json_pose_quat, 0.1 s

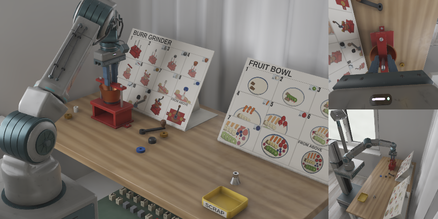R 598 323 155, 0 0 -100, -100 -3 0, 24. Camera -546 -1069 858, 65 64 -41, 70 -71 1
{"arm": {"position": [0.598, 0.323, 0.155], "rotation": [0.002, -0.717, 0.697, 0.000], "gripper": 0.024}}

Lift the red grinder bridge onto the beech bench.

{"arm": {"position": [0.598, 0.323, 0.185], "rotation": [0.003, -0.717, 0.697, 0.000], "gripper": 0.014}}
